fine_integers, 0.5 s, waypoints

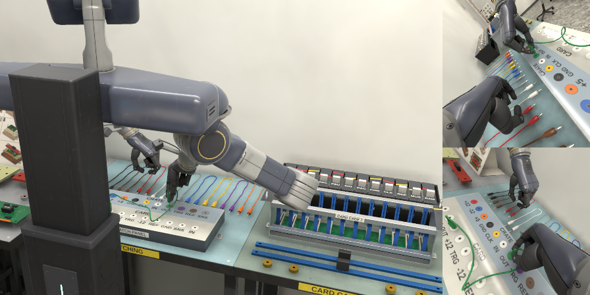R 351 -3 78, -24 20 -95, 86 50 -11, 0, tips 9 38 123, 17 56 124, 6 45 63, -10 42 56, -22 42 51. L 467 130 74, 0 0 -100, 0 100 0, 5, tips 18 -32 106, 18 -62 108, 7 -43 74, -10 -40 66, -22 -39 60. Base. Camera -829 -551 787, 88 28 -39, 31 -95 1
35119,-304,7807,-14362,-24373,-752,0,913,3805,12259,1704,5592,12449,632,4504,6301,-992,4216,5610,-2207,4193,5102,46747,13007,7354,-72,-31391,35,522,1798,-3231,10646,1810,-6179,10782,656,-4326,7373,-1014,-4006,6600,-2171,-3876,5961,0,0,0

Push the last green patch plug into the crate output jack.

35059,-339,7114,-14367,-24380,-755,46,1859,6336,11112,2112,3046,11161,631,4505,6293,-1005,4208,5578,-2176,4197,5108,46743,13010,7353,-71,-31394,32,564,1801,-3238,10646,1892,-6193,10784,655,-4326,7382,-1020,-4005,6544,-2144,-3869,5964,0,-1,0
